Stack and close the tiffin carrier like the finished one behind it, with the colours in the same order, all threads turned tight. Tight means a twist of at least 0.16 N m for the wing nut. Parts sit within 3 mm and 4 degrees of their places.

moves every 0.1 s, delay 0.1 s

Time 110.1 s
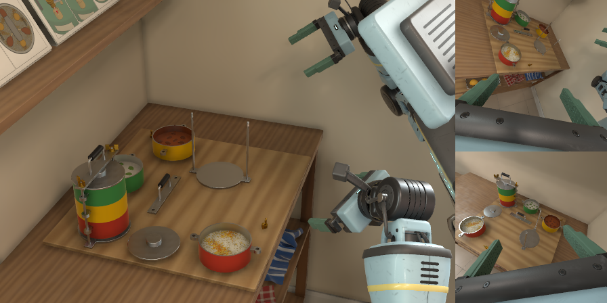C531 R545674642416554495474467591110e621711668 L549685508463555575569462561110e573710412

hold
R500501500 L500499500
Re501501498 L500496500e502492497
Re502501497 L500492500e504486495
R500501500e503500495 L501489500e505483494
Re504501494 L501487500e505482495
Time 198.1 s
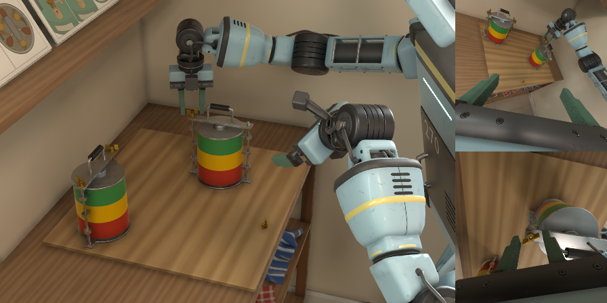C531 R478718652500600501596500527040e554672647 L532658519463554575569462562110e571674419

R500500500500447499500
R500501500500447499500
R500501500500447500500
R500499500499447500500
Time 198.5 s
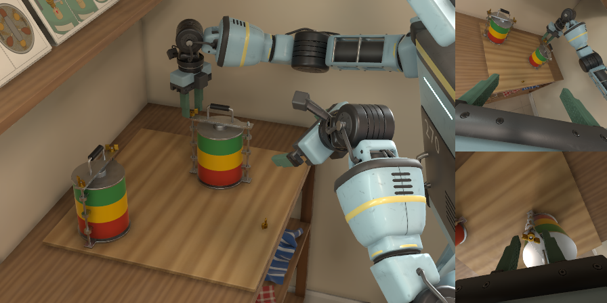C531 R478718652500600501547499588040e555671648 L531658519463555575569462562110e571674419

R500499500500447500500
R499500500500447500500
R500501500500447499500
R500500500500448499500
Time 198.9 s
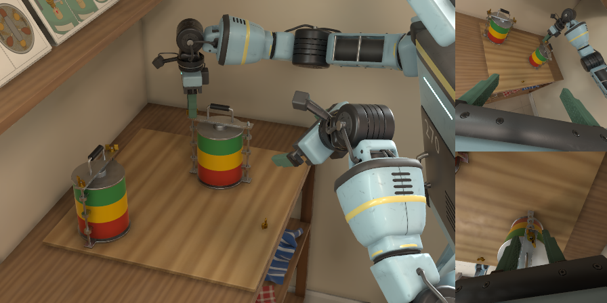C531 R478718652501600501470500595040e555669649 L532658519463555575569462562110e571674419

R500499500500447500500
R500500501500447500500
R500501501500447500500
R500500500500447499500
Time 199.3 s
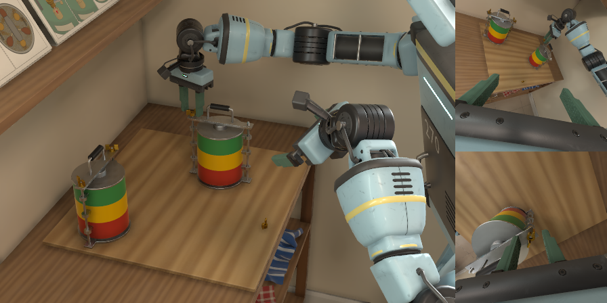C531 R478718652500600501411500545040e555668650 L532658519463555575569462562110e571674419

R500499499500447499500
R500500499500447500500
R500500500500447500500
R500500501500447499500e499501499
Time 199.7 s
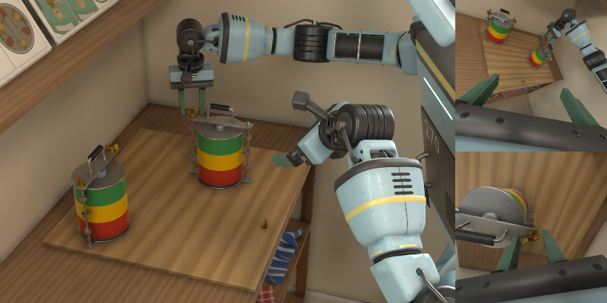C531 R478718652500600501406500467040e555666650 L532658519463555575569462562110e571674419

R500500501500451499500
R500501500500469499500
R500499500500489500500
hold
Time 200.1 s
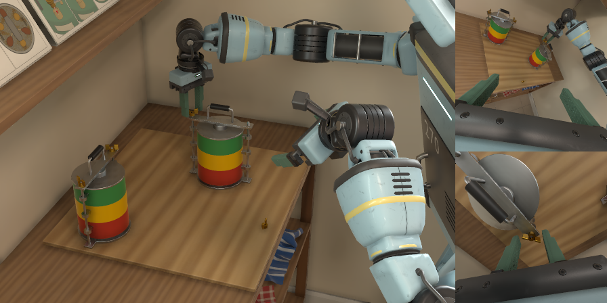C531 R478718652500600501432501427040e555667650 L532658519462554575569462562110e571674419

hold
R499500500500500500461
hold
R500500500
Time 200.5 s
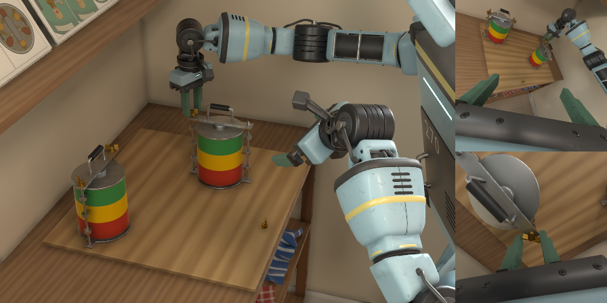C531 R478718652500600501432501427029e555666650 L532658519463555575569462562110e571674419

hold
R500500500500504500500
R500500500499523500500
R500500500499543501500
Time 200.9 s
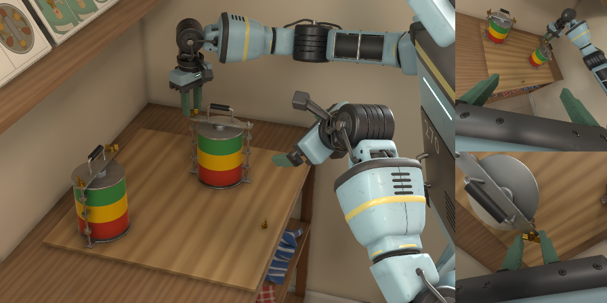C531 R478718652500600500422500438027e555667650 L532658519463555575569462562110e571674419

R500500500500551500500
R500501499500552500500
R500501499500553500500
R500501499500553500500
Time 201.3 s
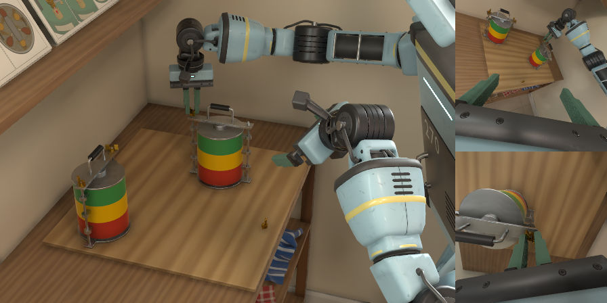C531 R478718652500600500401500511014e555667650 L532658519463555575569462562110e571674419

R500501499500553500500
R499501499500553500500
R499501499500553500500
R499501500500553501500
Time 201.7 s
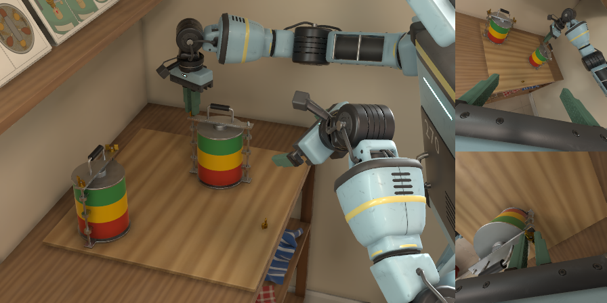C531 R478718652501600500439500579004e554668649 L532658519463555575569462562110e571674419

R500502500500554501500
R500502500499553500500e500507498
R500502500499553500500
R500502500500553500500
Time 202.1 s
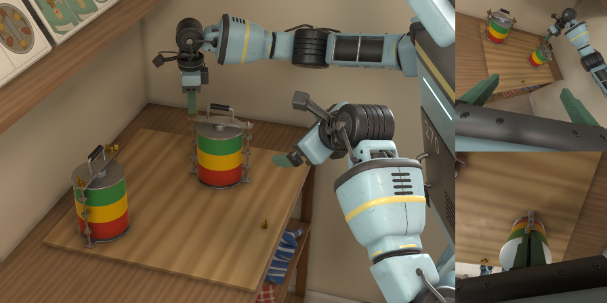C531 R478717652500600500514500599004e554670648 L532659519463555575568462562110e571675419

R500502500500553500500
R500502499500553500500
R500502499500553500500
R500502499500553500500
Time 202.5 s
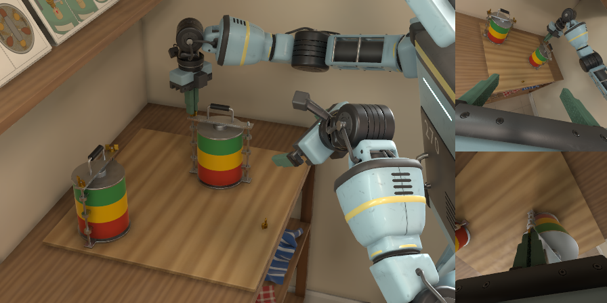C531 R478718652500600500581500559004e554671648 L532658520463555575569462562110e571674419

R500502499500553500500
R500502499500553500500
R500502499500553500500e499506494
R500502499500553500500
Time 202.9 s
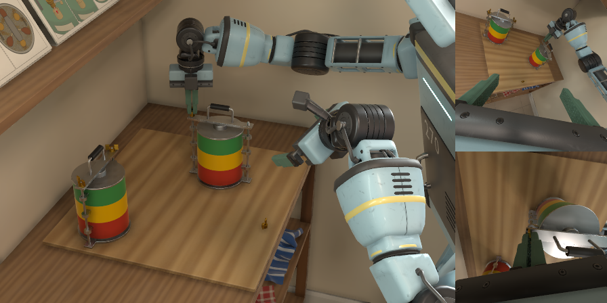C531 R478718652500600500598500483004e554673646 L532658520463555575569462562110e571674419

R500502499500553500500
R500502499500553500500
R500502499499553500500
R500502499499550500500
